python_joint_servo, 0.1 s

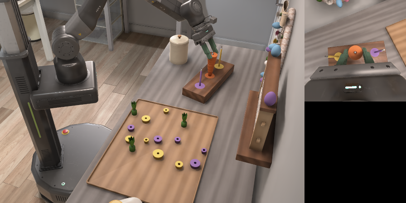R joints -3 47 79 -45 39 -96, 717 -109 168, 38 -43 -82, -75 -67 0, 45. Torso joints 412. Base. Camera 229 -1293 934, 13 76 -64, 98 -18 -1
arm.servo_j([-0.057, 0.823, 1.385, -0.794, 0.686, -1.674])
arm.gripper.move(0.045)
torso.move(0.412)
base.move(0.000, 0.000, 0.000)

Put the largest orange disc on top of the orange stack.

arm.servo_j([-0.057, 0.824, 1.385, -0.795, 0.684, -1.674])
arm.gripper.move(0.061)
